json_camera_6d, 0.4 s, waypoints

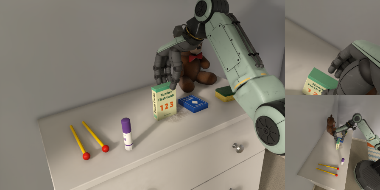R 80 -44 784, -8 94 33, -54 -32 78, 41, tips 19 25 149, 27 85 150, 5 85 150, -16 80 146. Camera 431, -9 -90 -43
{"arm": {"position": [0.080, -0.044, 0.784], "rotation": [-0.836, 0.113, -0.537, -0.542, -0.318, 0.778], "gripper": 0.041, "thumb": [0.019, 0.025, 0.149], "index": [0.027, 0.085, 0.150], "middle": [0.005, 0.085, 0.150], "ring": [-0.016, 0.080, 0.146]}}

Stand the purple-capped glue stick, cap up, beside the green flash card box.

{"arm": {"position": [0.048, -0.041, 0.739], "rotation": [-0.847, 0.149, -0.510, -0.529, -0.322, 0.785], "gripper": 0.069, "thumb": [0.020, 0.011, 0.149], "index": [0.027, 0.100, 0.150], "middle": [0.005, 0.099, 0.150], "ring": [-0.016, 0.100, 0.146]}}
